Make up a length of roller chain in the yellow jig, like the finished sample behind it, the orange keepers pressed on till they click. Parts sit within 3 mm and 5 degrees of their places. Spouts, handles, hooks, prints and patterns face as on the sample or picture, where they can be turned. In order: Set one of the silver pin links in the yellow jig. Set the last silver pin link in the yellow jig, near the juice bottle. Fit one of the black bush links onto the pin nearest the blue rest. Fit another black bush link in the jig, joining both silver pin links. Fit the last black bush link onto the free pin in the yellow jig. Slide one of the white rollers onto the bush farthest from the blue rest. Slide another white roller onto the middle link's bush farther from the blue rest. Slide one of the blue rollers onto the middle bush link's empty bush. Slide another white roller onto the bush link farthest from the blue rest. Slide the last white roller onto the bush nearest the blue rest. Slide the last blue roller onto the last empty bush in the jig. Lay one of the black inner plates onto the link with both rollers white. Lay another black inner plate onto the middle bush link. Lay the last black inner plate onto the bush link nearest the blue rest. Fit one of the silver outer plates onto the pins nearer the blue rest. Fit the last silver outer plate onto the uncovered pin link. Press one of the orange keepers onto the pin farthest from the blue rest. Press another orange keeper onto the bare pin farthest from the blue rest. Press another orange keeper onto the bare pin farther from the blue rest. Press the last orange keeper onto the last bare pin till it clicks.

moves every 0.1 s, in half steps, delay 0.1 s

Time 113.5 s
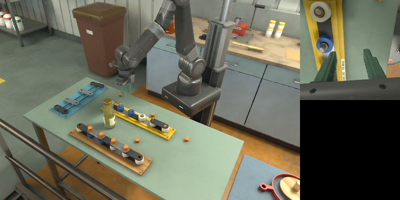C537 R472683508500600499547501588045e532558525

R423500577502496501500
R424500576
R426500577502498501500
R426500577502496501500
R426500577
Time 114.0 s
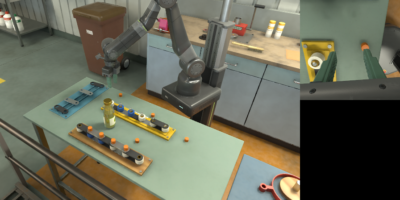C537 R450683529500600500544500590045e517563532

R427500575500496500500
R427510575
R429522572502498501500
R441544561502496501500
R454562546
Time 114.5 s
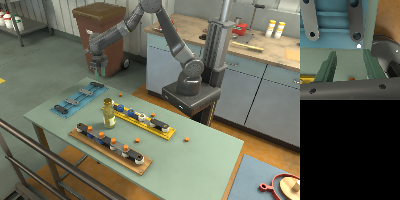C537 R432686548501600500541500591045e504571539

R474564528
R492550511500498503500
R500524503
R503506500
hold
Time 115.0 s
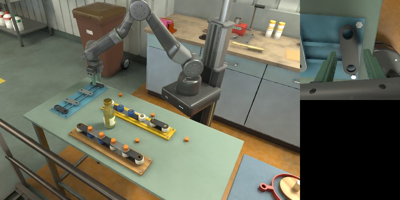C537 R425700555500600500539500592045e493580542

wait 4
R504496498
hold
hold
hold
R503506500
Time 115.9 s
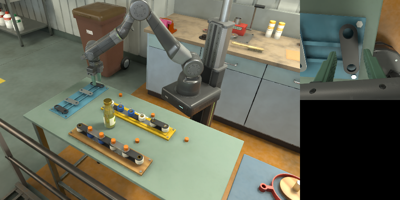C537 R425700555500600500539500592045e493580541

R503514500
R503516500501500498500
R503514500
hold
R503500500
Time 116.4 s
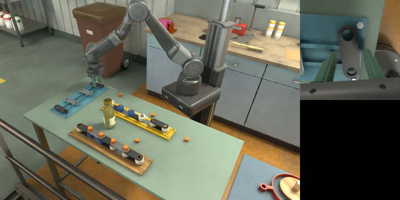C537 R425704555501600500539499592045e491582541

hold
hold
R502498501499500502460
R502498501499500502460
R503498500500500500460
R503498500500500500462
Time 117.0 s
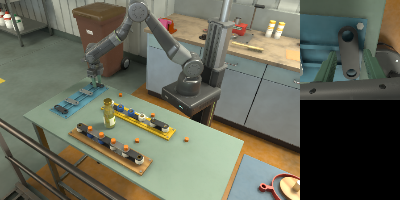C537 R425704555500600500539500592031e491582541

hold
R503498500
R504488498
R504468498
R510442490500502500500
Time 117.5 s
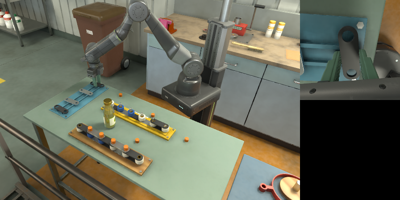C537 R425701555500600500539500592030e493580541

R521420478500504500500
R537418460500504500500
R553434442500504500500
R562458429500504500500
R568478421500504500500
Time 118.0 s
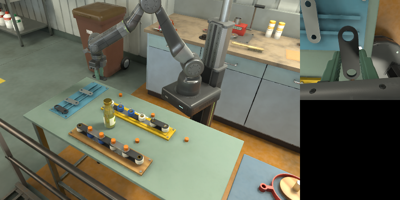C537 R434684544500600500542500591030e505570538

R572492419500504500500
R572496419500504500500
R572498419498504499500
R572498419498504499500
R572498419500504500500
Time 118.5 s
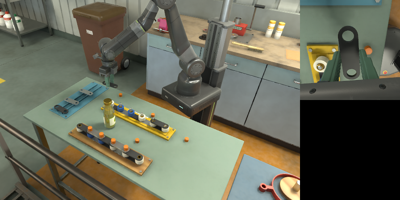C537 R453683522500600500546500589030e520562529

R572496419500504500500
R572498419498504499500
R572498419498504499500
R570498418500504500500
R570498418500504500500
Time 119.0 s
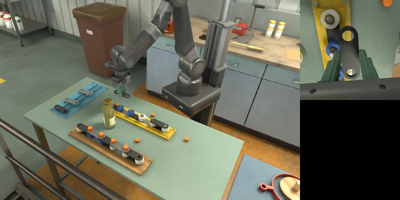C537 R474682497500600501550500587030e535557520

R571504421498504499500
R567508423497504500500
R557514436
R540522455498502499500
R521520475
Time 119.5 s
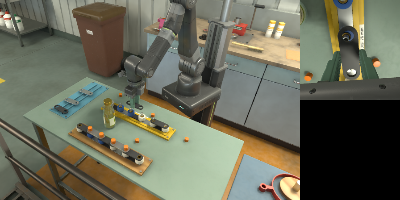C537 R490685480499600500552500585030e541557514

R506510492
hold
hold
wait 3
R500500503
hold
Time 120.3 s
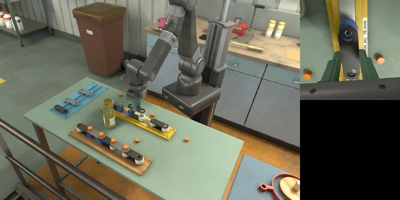C537 R491688478500600500553500585030e541558511

hold
hold
R502502501
R502506501
R502512501
R500516503
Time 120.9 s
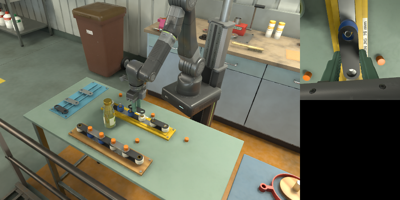C537 R491689478500600500553500585030e540559511

R500524503
R502528501
R500522500
R500512500
R502504501
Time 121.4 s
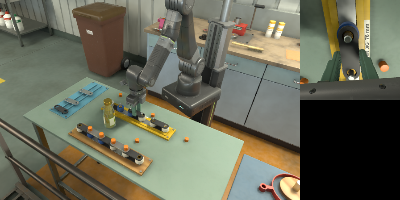C537 R491695478500600500553500585030e537561507

R502500501
hold
hold
R502498501500500500515
hold
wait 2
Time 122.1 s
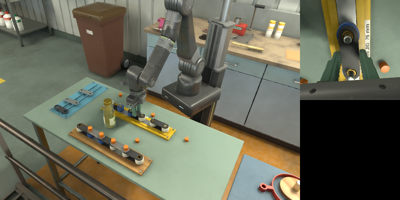C537 R491696478500600500553500585041e536561506

R502488501
R502468501
R488454516
R465454541
R445466561
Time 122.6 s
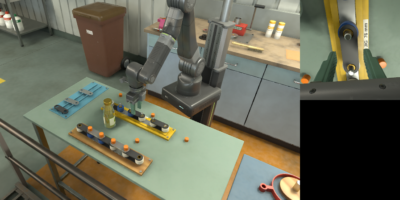C537 R490690479500600500553500585045e539559510

R432482572500502500500
R422494572
R414498566
R406498553
R401500536
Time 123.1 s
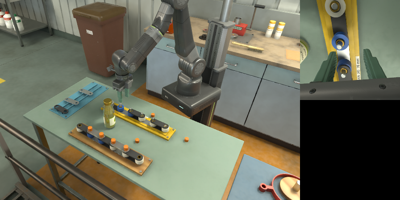C537 R471685496500600499553500585045e531559518

R397500521502502501500
R394500509
R393500501
R393500493
R395498487
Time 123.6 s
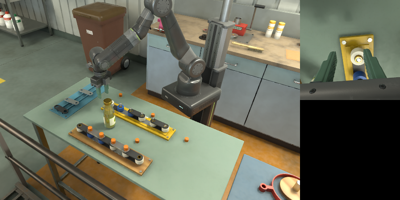C537 R442685502500600500554500584045e512569518

R397498484
R397498481499502502500
R395500480
R395504480
R397510481502502501500
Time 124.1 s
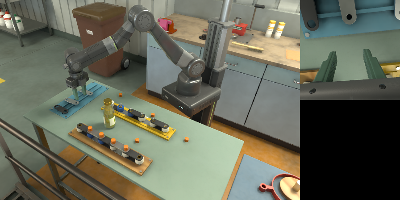C537 R412685497501600500555500584045e494586514

R404524482
R419546482
R442556487
R470554493
R490536497
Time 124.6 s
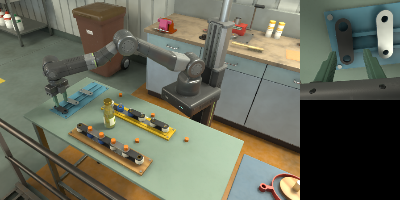C537 R387697493501600501555499583045e475616509

hold
R503500500
hold
hold
hold
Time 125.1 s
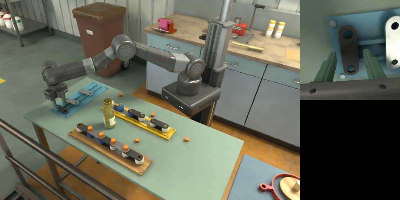C537 R387700492500600500555500583045e475617509

hold
R504496498
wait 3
R503506500
R503514500
R504516501
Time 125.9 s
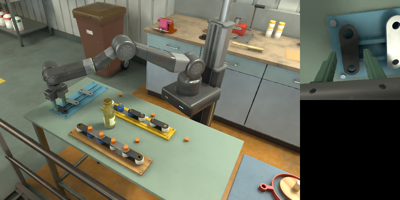C537 R387701492500600500555500583045e475617508

R504514501499500502500
hold
hold
hold
R501498498500500500460
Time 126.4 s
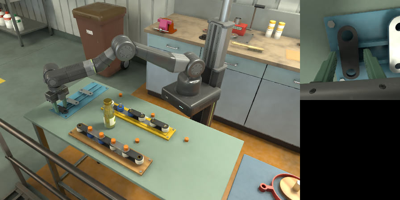C537 R387704492500600500555500583045e475617508

R501498498500500500460
R503498500500500500460
hold
R503498502500500500466
hold
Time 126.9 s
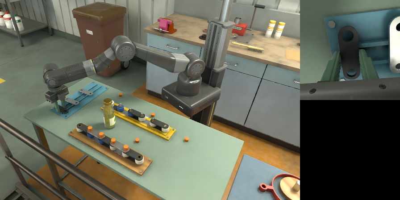C537 R387704492500600500555500583030e475618508

R503488500
R506470499
R514444501
R529422501
R549418501
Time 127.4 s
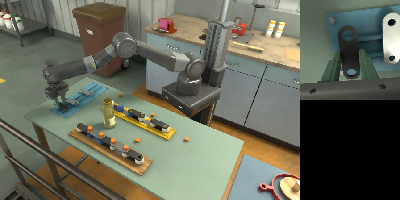C537 R390693493500600500555500583030e478610509

R575432503
R592454503500498500500
R601474505
R604488507
R605494505501498498500
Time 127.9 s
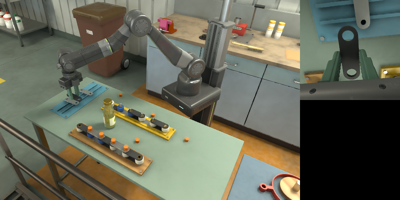C537 R411683494499600500555501584030e492588512

R605496505
R605498505
R605498505
R605498505500498500500
R605502505
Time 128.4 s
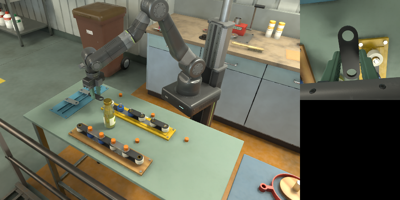C537 R442683495499600500553500585030e514568515

R602508506
R584514504
R556522504
R530520503
R512508501
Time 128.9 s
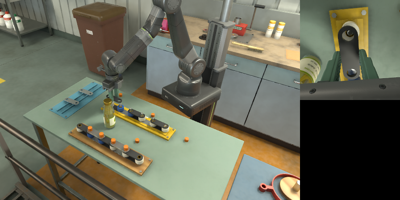C537 R461687496500600500553500585030e524563516

hold
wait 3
R502500501
hold
R502498501
hold
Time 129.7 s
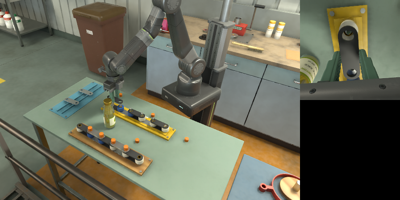C537 R461688496500600500553500585030e523563516

hold
R502502501500498500500
R504506501
R504512501
R503516500
R502524501
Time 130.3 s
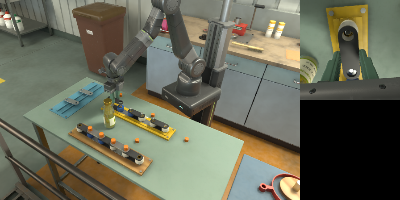C537 R461691496500600500552500585030e522564515

R502528501
R502522501
R502512501
R502504501
hold
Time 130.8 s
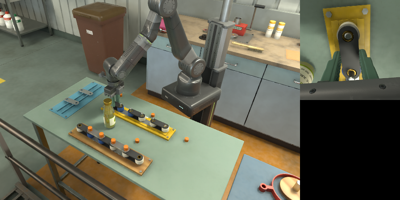C537 R461696496500600500552500585030e519566513

hold
R503498500500500500515
hold
hold
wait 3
R499490502
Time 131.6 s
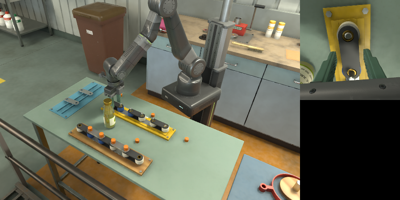C537 R462696496500600500552500585045e519566513

R495474504
R472466507
R439472515500498500500
R413484520
R405492522500498500500
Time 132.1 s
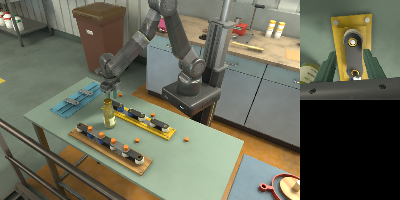C537 R455690498500600500552500585045e518566515

R405496522500496500500
R405496522
R402498522
R402500522499498502500
R403502520499496502500
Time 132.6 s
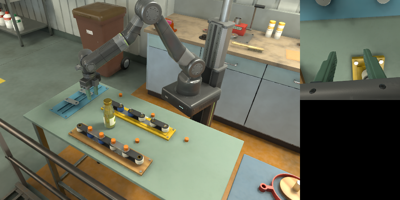C537 R424689504501600500550500587045e498580517

R405504522
R409516520502498501500
R417532518502496501500
R438542514
R467542508
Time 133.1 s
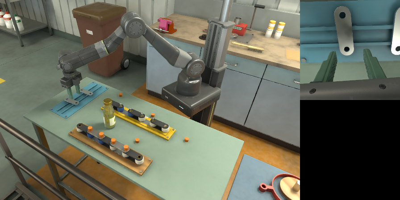C537 R399694510501600500547499588045e482598518

R489530502
hold
R503500500
hold
hold
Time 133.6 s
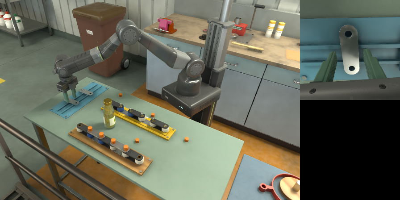C537 R396700510500600500547500588045e480601518

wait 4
R503506500
R503512500
R503516500
R503512500
R503506500
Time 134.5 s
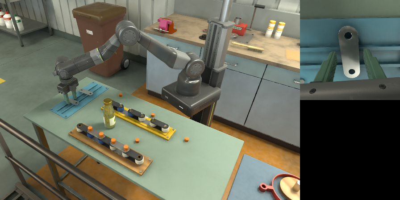C537 R396703510500600500547500588045e479603518

R503500500
hold
hold
R503498500499500502460
R503498500500500500460
R503496500500500500460
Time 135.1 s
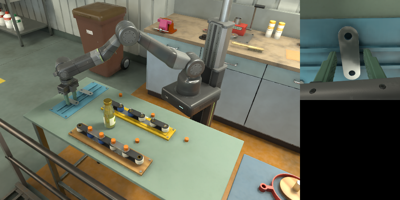C537 R396704510500600500547500588045e479603518

R503498500
hold
R503498500500500500470
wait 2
R503488500
R504470501
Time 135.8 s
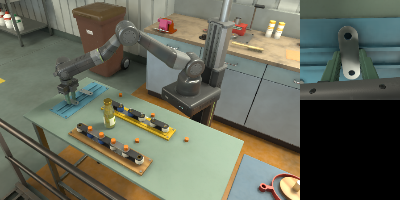C537 R396704510500600500547500588030e479603518

R511442498
R525420496
R546414492500502500500
R569424491
R587446487500502500500
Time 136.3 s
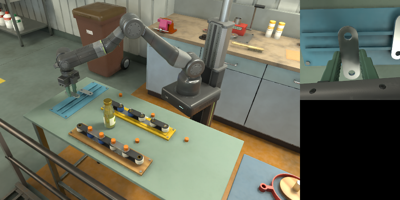C537 R402688509500600500548500588030e486592519

R599470484500504500500
R605486483
R606494484501502498500
R606496484
R604498480500504500500
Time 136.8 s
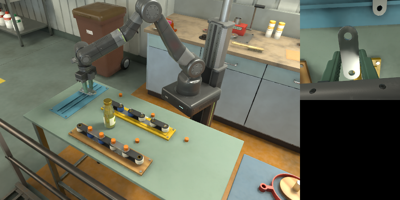C537 R428681505500600500550500587030e506573519

R604498477
R603498474
R601496468500502500500
R598496461498504499500
R595502456
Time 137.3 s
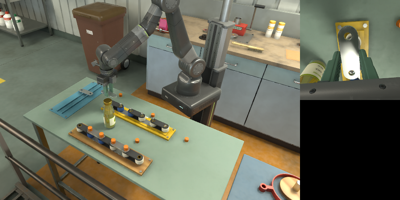C537 R459681497499600500552500585030e527561518

R588512451501502498500
R568522458500502500500
R541532475
R519528491498502499500
R507514498
